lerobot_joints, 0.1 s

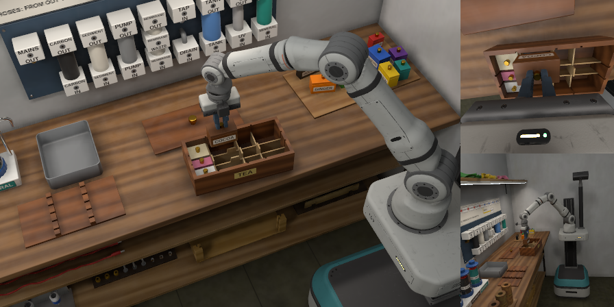R joints 47 37 84 0 59 46, 475 -443 163, 0 1 -100, -100 6 0, 14. Torso joints 442. Base. Camera 822 657 1463, -20 -59 -78, -93 36 -3
{"j1.pos": 46.9, "j2.pos": 37.4, "j3.pos": 84.0, "j4.pos": 0.0, "j5.pos": 58.9, "j6.pos": 46.3, "grip.pos": 13, "t1.pos": 442.1, "forward.pos": 0.0, "left.pos": 0.0, "turn_left.pos": 0.0}

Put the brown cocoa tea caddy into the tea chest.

{"j1.pos": 46.9, "j2.pos": 37.5, "j3.pos": 84.1, "j4.pos": 0.0, "j5.pos": 58.8, "j6.pos": 46.3, "grip.pos": 6, "t1.pos": 442.1, "forward.pos": 0.0, "left.pos": 0.0, "turn_left.pos": 0.0}
